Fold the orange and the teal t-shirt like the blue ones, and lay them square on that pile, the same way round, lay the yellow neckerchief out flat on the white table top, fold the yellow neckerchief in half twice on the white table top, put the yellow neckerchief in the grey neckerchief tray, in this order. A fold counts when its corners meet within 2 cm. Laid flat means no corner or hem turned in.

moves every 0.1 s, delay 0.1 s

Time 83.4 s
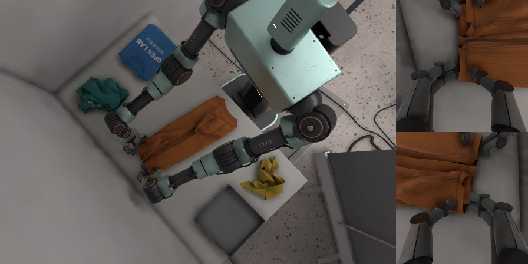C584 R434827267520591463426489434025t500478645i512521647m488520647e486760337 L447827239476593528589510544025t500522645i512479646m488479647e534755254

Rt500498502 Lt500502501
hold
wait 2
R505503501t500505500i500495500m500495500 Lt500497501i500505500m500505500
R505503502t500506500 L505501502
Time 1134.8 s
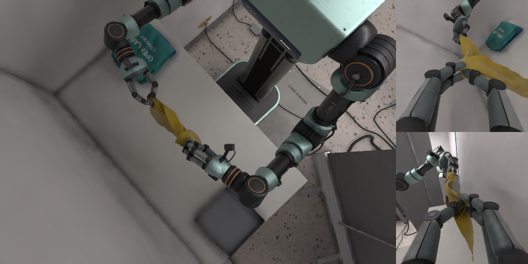C584 R465720299548510413413500451000t500497645i512504648m488503646e496733401 L496713264424529559551583524000t500509644i512499645m488497643e599732271

hold
L503501499
hold
hold
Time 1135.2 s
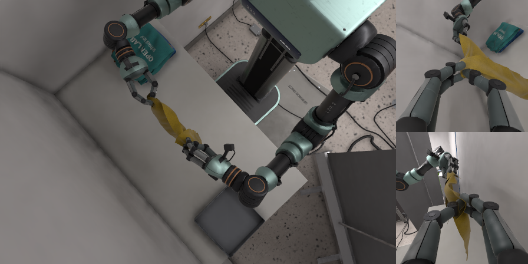C584 R465720299548510413412500452000t500497645i512504648m488503646e496733401 L496714264424529558551582526000t500509644i512499645m488497643e599733271

hold
R503502498
hold
hold
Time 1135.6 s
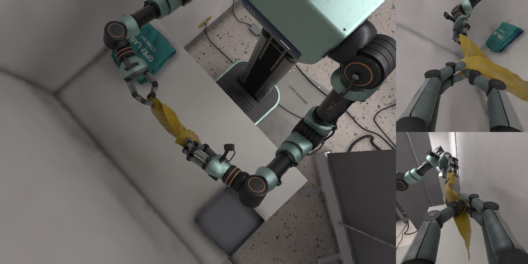C584 R465721299548510413412500452000t500497645i512504648m488503646e496733401 L496714264424529558551582525000t500509644i512499645m488497643e599732271

hold
hold
hold
hold
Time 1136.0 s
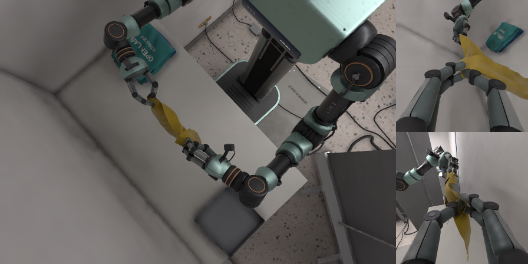C584 R465721299548510413412500452000t500497645i512504648m488503646e496733400 L496713264424529558550582525000t500509644i512499645m488497643e599732271

hold
R503496500502500501500 L503504500504500498500
R504492500503500502500 L503507500508499495500
R504490500503499502500 L503508501510498494500
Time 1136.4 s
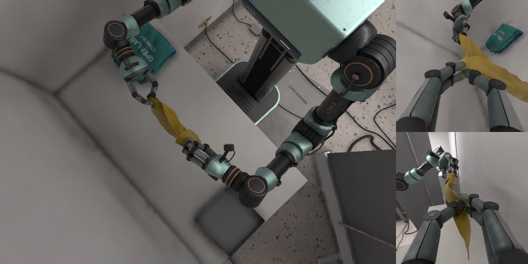C584 R466719299548512413412500452000t500497645i512504648m488503646e496733401 L496714264424528559552580529000t500509644i512499645m488497643e599733271

R504490500503499502500 L503508501510498495500
R504489500504499502500 L503508501510498495500
R505490500504500502500 L503508501510498495500
R505490500504500502500 L503508502511498495500
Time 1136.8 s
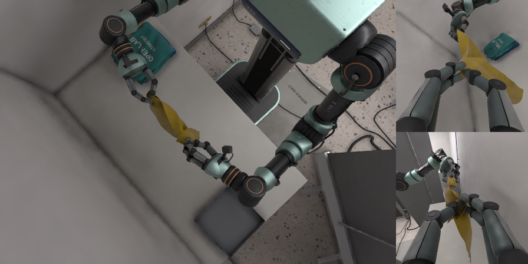C584 R466715299548517414413500451000t500497645i512504648m488503646e493732401 L496717264425526561557571541000t500509644i512499645m488497643e600733273

R505490500503500502500 L503508502511498495500
R505489499503499502500 L502508502510498495500
R505490499503499502500 L502508502510498495500
R505490499504499502500 L501508503510498495500
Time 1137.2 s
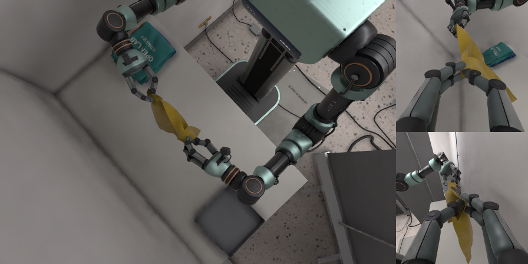C584 R467711300548523415413500451000t500497645i512504648m488503646e491730400 L496720266425522562561560553000t500509644i512499645m488497643e601734274

R505490499504500502500 L501508503510498495500
R505490498503500503500 L501508503510498495500
R506490498503499503500 L502508504511498494500i500520489
R506490497504499502500 L502508504511498494500
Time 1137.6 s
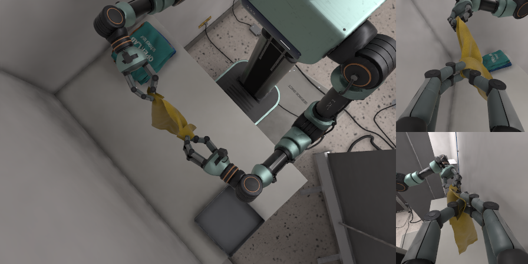C584 R468706300547528416413500451000t500497645i512504648m488503646e488729398 L495722267424518563563546562000t500509644i512499645m488497643e601735277

R506490497504499502500 L501508504510498495500t500476486
R507490497503500502500 L500508504510498495500
R507490497503500502500 L500508505510497495500
R507491497504499502500 L500508505510497495500
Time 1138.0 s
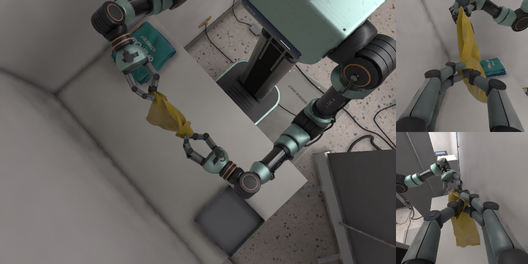C584 R469702299546533418413500451000t500497645i512504648m488503645e486728395 L495725269424515563564531570000t500509644i512499645m488497643e601736280

R507490496504499502500 L500508505510498495500
R508490495504499502500 L500508505510498495500
R508491495503500502500 L500508505510498495500
R508491495503500502500 L500507505509498495500
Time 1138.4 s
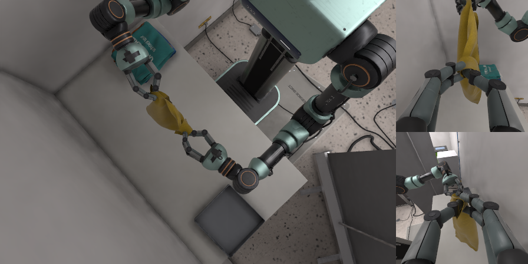C584 R471698298546539420413500450000t500497645i512504648m488503645e485727389 L494728271422512562563516576000t500509644i512499645m488497643e601737283

R508492495503500502500 L500506505509499495500
R507493495503499502500 L500506505507499496500
R506495496502499502500 L500505503506499497500
R505497496 L501504501504499498500
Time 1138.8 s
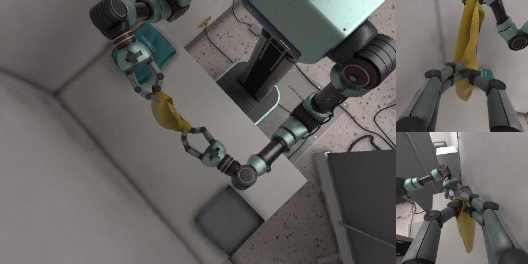C584 R473694297545543422413500450000t500497645i512504648m488503645e485727382 L493730274422509562562503578000t500509644i512499645m488497643e600738286

R504498497 L502503501
hold
hold
hold
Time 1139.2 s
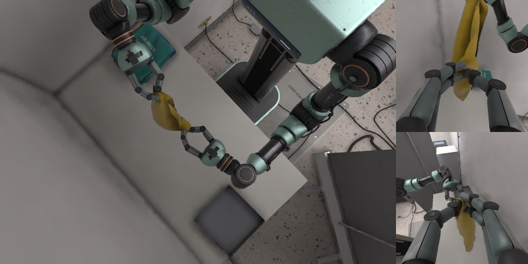C584 R473693297545543422413500450000t500498645i512504648m488503646e485726380 L493730274422509561562500579000t500509644i512499645m488497643e600738288

R503501498
Rt500526482
hold
hold
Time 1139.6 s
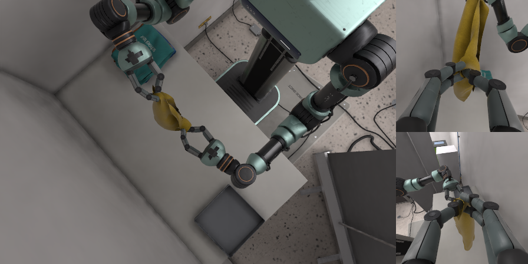C584 R474693297545543422413500450000t500498644i512504648m488504646e485726380 L493730274422509562562500579000t500509644i512499645m488497643e600738288

hold
hold
hold
hold
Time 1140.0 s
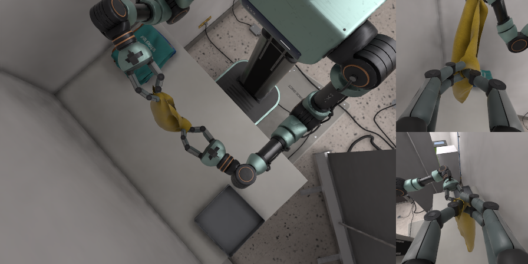C584 R474693297545543422413500450000t500498644i512504648m488504646e485726380 L493730274422509561562500579000t500509644i512499645m488497643e600738288

hold
hold
hold
hold
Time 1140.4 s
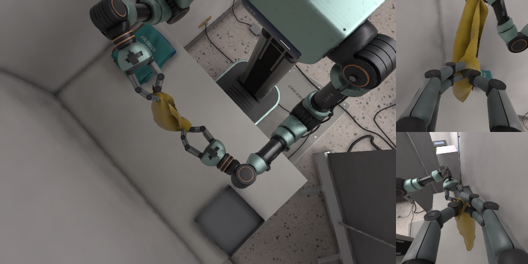C584 R474693297545543422413500450000t500498644i512504648m488504646e485726380 L493730274422509562562500579000t500509644i512499645m488497643e600738287

hold
hold
hold
L502502500t500477486i500519489m500513493
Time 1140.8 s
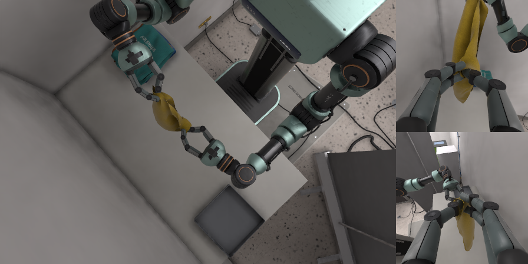C584 R474693297545543422413500450000t500498644i512504648m488504646e485726380 L493730274422509562562500579000t500509644i512499645m488497643e600738287

L502503501t500489493i500506495m500501498
L502503501t500512501i500482501m500481503
L502503501t500526502i500468501m500474503
L501503501t500530503i500467502m500471503
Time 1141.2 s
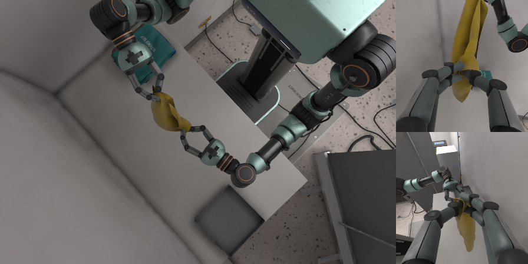C584 R474693297545543422413500450000t500498644i512504648m488504646e485726380 L493731275422509561562500579003t500511643i512493645m488490644e600738288

L501502502t500521502m500479502
L502502502t500509500i500490500m500489500
L502502501t500502500
L502502500
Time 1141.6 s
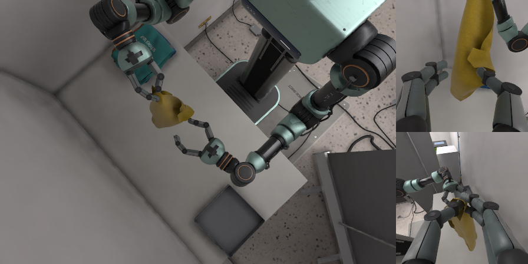C584 R473693297545543422413500450000t500498644i512504648m488504646e484726380 L492731276422509562562500579055t500537646i512465647m488465647e600738289

hold
hold
hold
hold
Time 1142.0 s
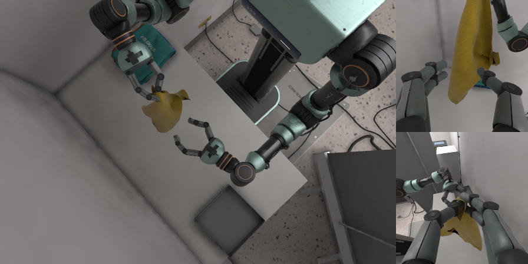C584 R474693297545543422413500450000t500498644i512504648m488504646e484726380 L492732276422509562562500579055t500537646i512465647m488465646e600738289

hold
L504502498
L506502496501500501500
L509504492
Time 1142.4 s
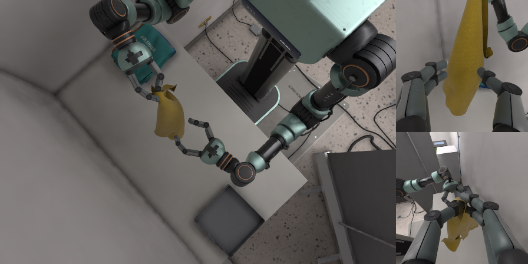C584 R473693297545543422413500450000t500498644i512504648m488504646e484726380 L493732275422509561562500579055t500537646i512465647m488465646e600738289

L512506489502500502500
L515508487502500503500
L516510487502500503500
L516513488503500504500
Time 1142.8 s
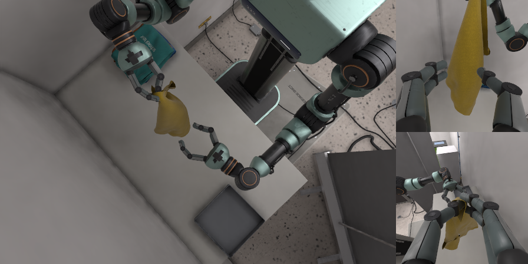C584 R474693297545543422413500450000t500498644i512504648m488504646e485726380 L497734271421505562562500579055t500537646i512465647m488465646e604738286

L515516490503500504500
L512520493503500504500
L509522495504500505500
L507523497504500505500
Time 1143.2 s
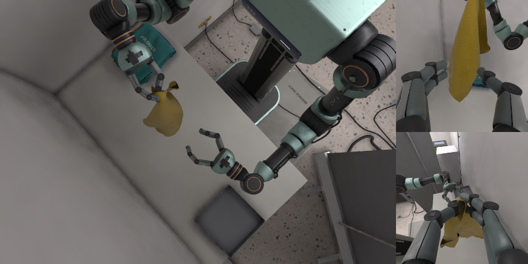C584 R474693297545543422413500450000t500498644i512504648m488504646e484726380 L502740267421498561561500579055t500537646i512465647m488465646e608737283

L506524498503500504500
L505524499503500503500
L504523500503500503500
L503521501502500503500
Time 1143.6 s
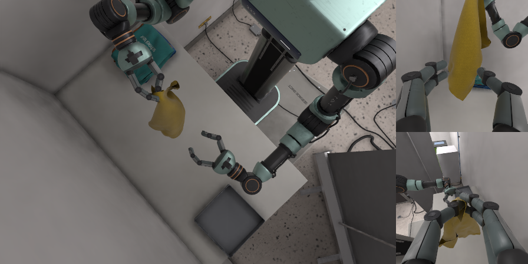C584 R473693297545543422413500450000t500498644i512504648m488504646e484726380 L504749267421490561561500579055t500537646i512465647m488465646e607737283

L503519501502500503500
L503513500
L502509500
L502505500
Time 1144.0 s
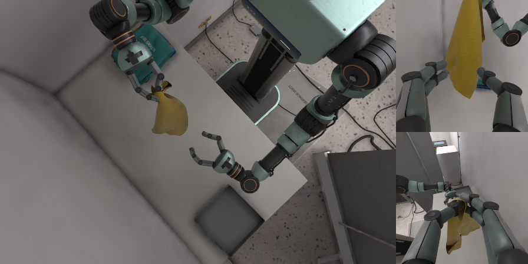C584 R473693297545543422413500450000t500498644i512504648m488504646e484726380 L504755267422486561561500579055t500537646i512465647m488465646e604737283

hold
hold
hold
hold
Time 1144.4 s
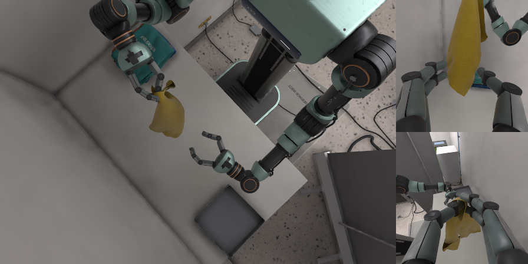C584 R474693297545543422413500450000t500498644i512504648m488504646e484726380 L504756267422486561561500579055t500537646i512465647m488465646e604737283

hold
L501501500
L501502500500501501500
hold
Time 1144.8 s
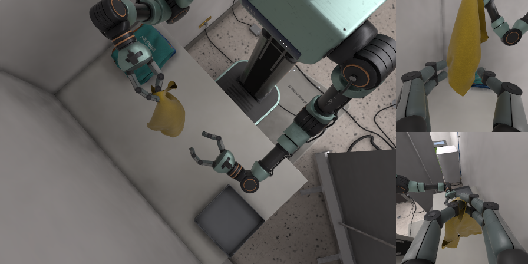C584 R474693297545543422413500450000t500498644i512504648m488504646e484726380 L504756267422486561561500579055t500537646i512465647m488465646e604737283

L501501499
hold
hold
hold
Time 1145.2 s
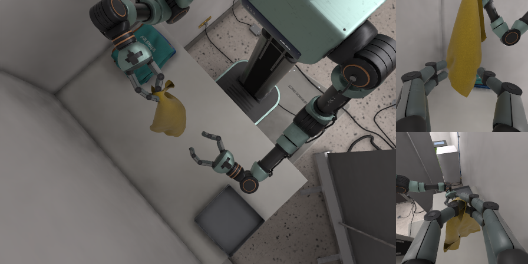C584 R473693297545543422413500450000t500498644i512504648m488504646e484726380 L504756267422486561562500579055t500537646i512465647m488465646e603737283

hold
hold
hold
hold
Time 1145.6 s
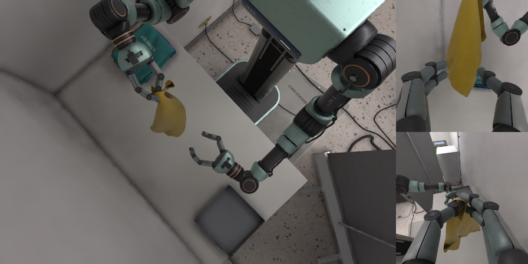C584 R474693297545543422413500450000t500498644i512504648m488504646e484726380 L504756267422486561562500579055t500537646i512465647m488465646e603737283

hold
hold
hold
hold
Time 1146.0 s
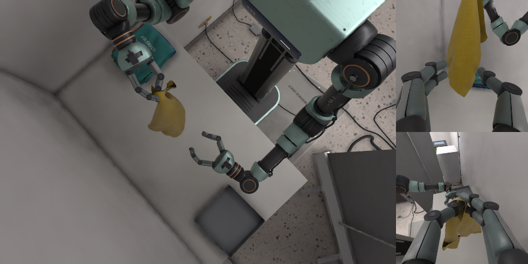C584 R474693297545543422413500450000t500498644i512504648m488504646e484726380 L504756267422486561562500579055t500537646i512465647m488465646e603737283

hold
hold
hold
hold
hold
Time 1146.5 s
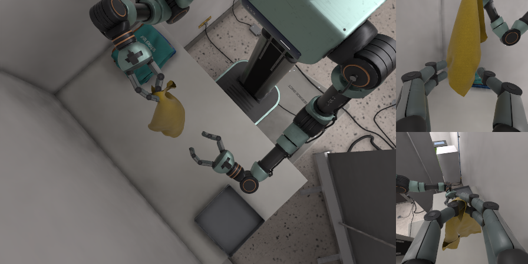C584 R474693297545543422413500450000t500498644i512504648m488504646e484726380 L504756267422486561562500579055t500537646i512465647m488465646e603737283

hold
hold
hold
hold
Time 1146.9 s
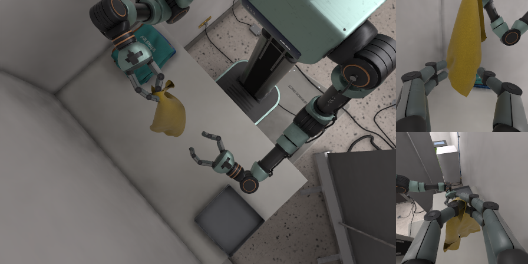C584 R474693297545543422413500450000t500498644i512504648m488504646e484726380 L504756267422486561562500579055t500537646i512465647m488465646e603737283

hold
R502501497501501499500
R501502496501502498500 L501501499500499500500
R499502494502505496500 L500500497
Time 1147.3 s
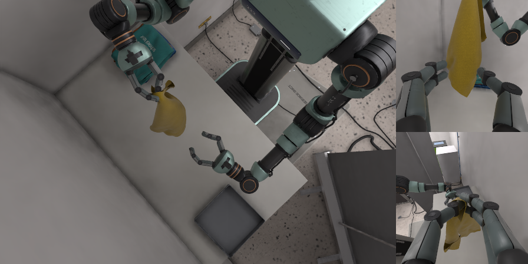C584 R473693297545543422413501451000t500498644i512504648m488504646e484726380 L504756267422486561562500579055t500537646i512465647m488465646e603737283

R497502492502507493500 L499500495500499500500
R495502491502510491500 L498499494500499499500
R494503490503511490500 L498499493500498499500
R494503489503512490500 L499499493
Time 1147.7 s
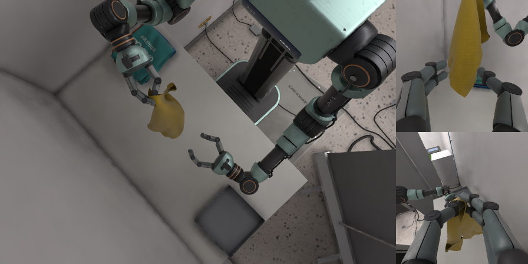C584 R470694294540541418409512461000t500498644i512504648m488503646e485727380 L503755265421487560560500580055t500537646i512465647m488465646e603737282

R494503489503511490500 L499499493499498500500
R494503489503512490500 L498499493
R494503489503512489500 L498499493500498499500
R494503489502512489500 L498499493500498499500
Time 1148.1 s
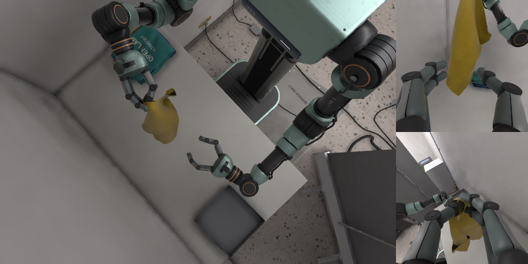C584 R467695290532540414407528478000t500498644i512505648m488503646e487728379 L501754262419487558558500581055t500537646i512465647m488465646e603736281

R494503490502511490500 L499499494
R494502490503511490500 L498499494500498500500
R494502489503512489500 L498499493500498500500
R494503489503512489500 L498499493499498500500
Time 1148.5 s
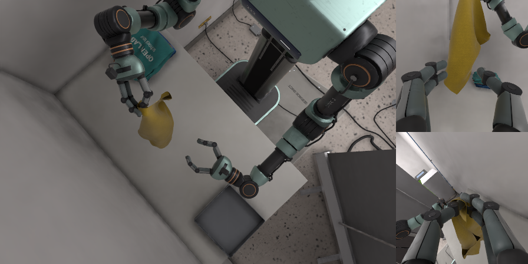C584 R463695287524538411410543494000t500498644i512505648m488502646e490729377 L500753260418488555556500583055t500537646i512465647m488465646e602736280

R494503489503512489500 L499499493
R494502489503512489500 L499499493500498499500
R494502489503512490500 L498499493500498499500
R493502489503512490500 L498499494
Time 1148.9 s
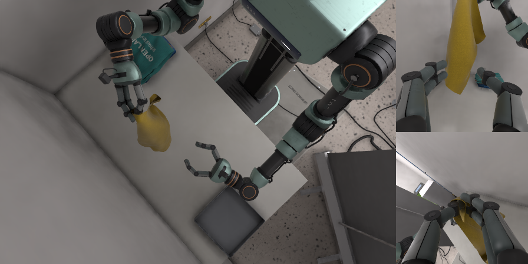C584 R459696283515539409418557511000t500498644i512505648m488502646e492729373 L499752257416489553554500584055t500537646i512465647m488465646e602735278

R494502489503512490500 L498499494500498500500
R494502489503512490500 L498499493
R494502489502511489500 L498499493499498499500
R494502490502510490500 L499499493
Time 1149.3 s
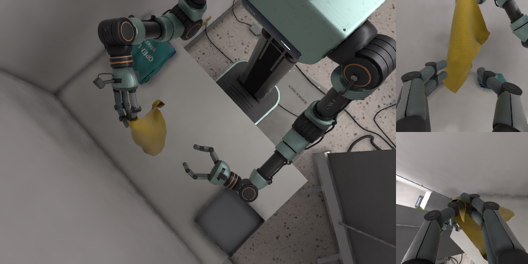C584 R455697279506542409430567526000t500498644i512505648m488502646e495729367 L497751254415490551552500586055t500537646i512465647m488465646e601735278

R495502492502510492500 L499500495
R498502494502507495500 L500500496500499500500
R500501495501504497500
R501501497501502498500 L502501499
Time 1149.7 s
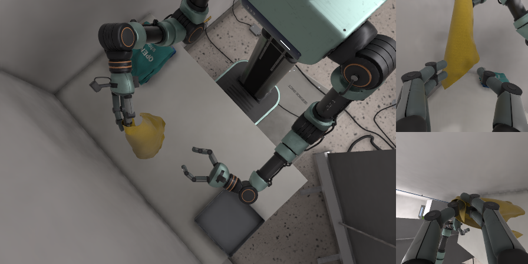C584 R452697276501544410441573535000t500498644i512505648m488502646e497728363 L496751252414491550550500586055t500537646i512465647m488465646e601735276

hold
hold
hold
hold
